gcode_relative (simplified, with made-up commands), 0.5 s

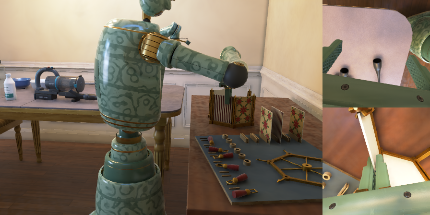R 449 -145 123, 1 -1 -100, 77 64 0, 1. L 341 392 241, 1 0 -100, -50 -87 0, 110. Base. Camera -174 -1359 435, 23 94 -25, 97 -24 1

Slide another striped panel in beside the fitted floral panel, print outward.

T1 G91 G1 X0.1 Y-0.4 Z-2.2 A0.0 B0.0 C0.0 S0.5
